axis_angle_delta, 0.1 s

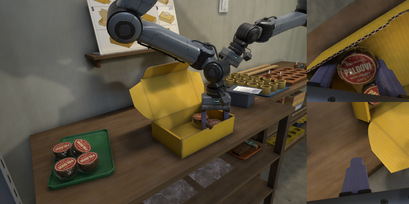R 241 -61 167, 38 39 -84, 18 86 48, 0. L 127 110 31, 0 0 -100, 74 68 0, 65. Base. Camera -244 669 390, 74 -56 -36, -62 -78 -7

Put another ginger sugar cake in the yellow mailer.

right position: 0.0 0.0 0.0
left position: 0.0 0.0 0.1; rotation: -0.90 -0.34 0.27 0.1; gripper: 6.5
base: 0.0 0.0 0.0
